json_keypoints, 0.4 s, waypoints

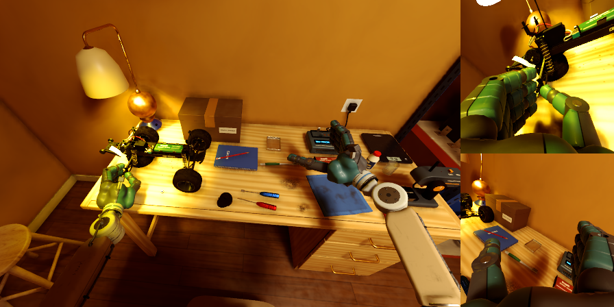R 627 -262 223, 87 48 -13, 49 -82 28, 156, tips 0 -96 181, 43 93 184, 14 93 184, -14 93 184, -43 93 184. L 542 495 70, 91 37 -21, 24 -85 -47, 5, tips 0 20 180, 43 -11 181, 14 -11 181, -14 -11 181, -43 -11 181. Camera 101 7 695, 70 6 -71, 8 -100 0
{"right": {"points": [522.8, -318.7, 238.4, 583.5, -188.8, 198.2, 670.6, -334.3, 246.8], "thumb": [0.0, -95.8, 180.6], "index": [42.7, 92.9, 183.7], "middle": [14.2, 92.8, 183.7], "ring": [-14.2, 92.8, 183.7], "little": [-42.7, 92.8, 183.7]}, "left": {"points": [433.2, 449.9, 95.1, 544.9, 483.8, 64.5, 538.8, 505.3, 76.4], "thumb": [0.0, 19.8, 180.5], "index": [42.7, -11.4, 181.0], "middle": [14.2, -11.4, 181.0], "ring": [-14.2, -11.5, 181.0], "little": [-42.7, -11.4, 181.0]}}

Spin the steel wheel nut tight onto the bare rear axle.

{"right": {"points": [522.6, -318.7, 238.3, 583.4, -188.8, 198.3, 670.5, -334.3, 246.9]}, "left": {"points": [433.3, 449.5, 95.3, 544.3, 485.7, 65.7, 539.4, 502.7, 75.2], "thumb": [0.0, 12.4, 180.1], "index": [42.7, -3.6, 178.3], "middle": [14.2, -4.1, 178.3], "ring": [-14.2, -3.7, 178.3], "little": [-42.7, -4.1, 178.3]}}
